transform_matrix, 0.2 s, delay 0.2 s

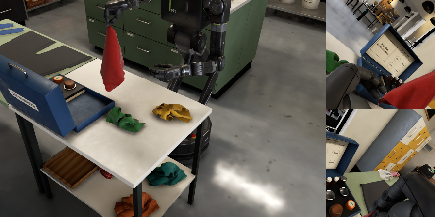R 587 -67 403, 19 -28 -94, 54 -77 34, 0, tips 18 44 124, 25 50 126, 6 42 123, -10 43 56, -22 42 51. L 487 132 184, 17 -98 -7, -98 -18 0, 38, tips 15 -20 124, 23 -73 126, 6 -73 125, -10 -40 66, -21 -39 60. Base. Camera 1643 998 1044, -65 -45 -61, -59 81 3
right matrix: 0.819 0.539 0.195 0.587 0.573 -0.769 -0.284 -0.067 -0.003 0.344 -0.939 0.403; gripper: 0.000; thumb: 0.018 0.044 0.124; index: 0.025 0.050 0.126; middle: 0.006 0.042 0.123; ring: -0.010 0.043 0.056; little: -0.022 0.042 0.051
left matrix: 0.014 -0.985 0.175 0.487 -0.065 -0.175 -0.982 0.132 0.998 0.003 -0.066 0.184; gripper: 0.038; thumb: 0.015 -0.020 0.124; index: 0.023 -0.073 0.126; middle: 0.006 -0.073 0.125; ring: -0.010 -0.040 0.066; little: -0.021 -0.039 0.060
base: 0.000 0.000 0.000

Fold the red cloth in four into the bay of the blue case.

right matrix: 0.819 0.540 0.195 0.587 0.574 -0.768 -0.283 -0.067 -0.003 0.344 -0.939 0.403; thumb: 0.022 0.084 0.099; index: 0.017 0.027 0.115; middle: 0.003 0.028 0.112; ring: -0.011 0.043 0.056; little: -0.021 0.041 0.051
left matrix: 0.015 -0.984 0.176 0.488 -0.066 -0.176 -0.982 0.132 0.998 0.003 -0.067 0.184; ring: -0.010 -0.041 0.066; little: -0.022 -0.039 0.060
